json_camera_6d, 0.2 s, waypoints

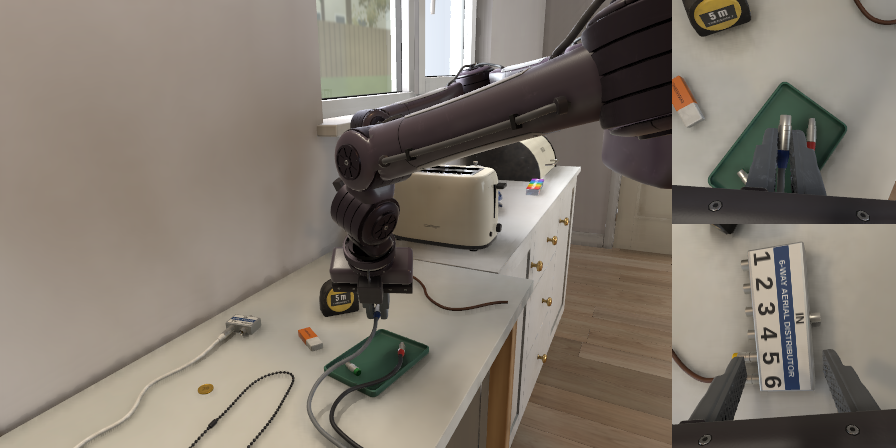R 71 60 1053, 0 100 -4, -77 3 64, 63. L 63 132 719, 13 70 70, 98 0 -18, 10. Base. Camera 422, -5 -96 -29
{"right": {"position": [0.071, 0.060, 1.053], "rotation": [-0.638, -0.029, -0.770, -0.770, 0.030, 0.637], "gripper": 0.063}, "left": {"position": [0.063, 0.132, 0.719], "rotation": [0.126, -0.711, 0.692, 0.983, -0.004, -0.183], "gripper": 0.010}, "base": [0.000, 0.000, 0.000]}

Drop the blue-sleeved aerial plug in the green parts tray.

{"right": {"position": [0.071, 0.061, 1.053], "rotation": [-0.638, -0.030, -0.770, -0.770, 0.031, 0.637], "gripper": 0.063}, "left": {"position": [0.065, 0.165, 0.726], "rotation": [0.137, -0.703, 0.698, 0.982, 0.002, -0.191], "gripper": 0.000}, "base": [0.000, 0.000, 0.000]}
